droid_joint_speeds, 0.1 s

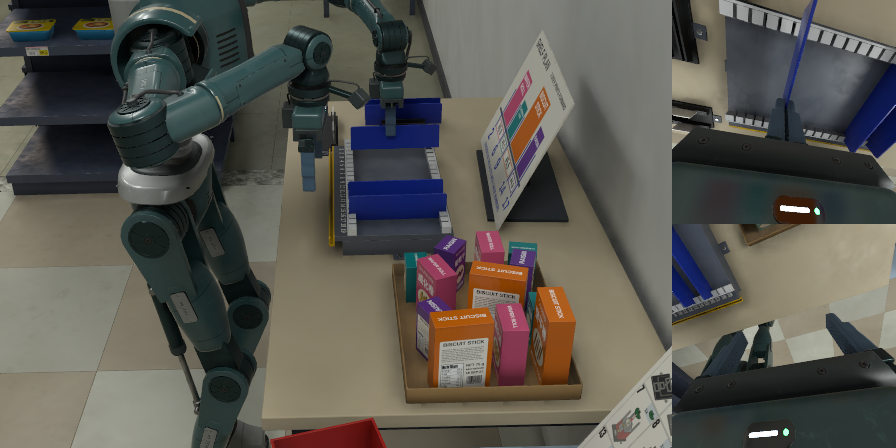R joints 100 84 -86 131 -80 99 -132, 315 -328 1112, 0 0 -100, 0 -100 0, 110. L joints 81 33 -92 103 81 -86 76, 434 104 983, 0 1 -100, 9 -100 -1, 2. Torso joints 483. Base. Camera 476 -1659 1797, -8 86 -51, 100 8 -3

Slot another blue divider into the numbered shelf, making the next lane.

[0.03, -0.01, 0.02, -0.01, 0.04, 0.04, 0.01, 0.00, -0.02, -0.62, -0.02, -0.36, 0.00, 0.00, 0.27, 1.00, -0.014, 0.000, 0.000, 0.00]
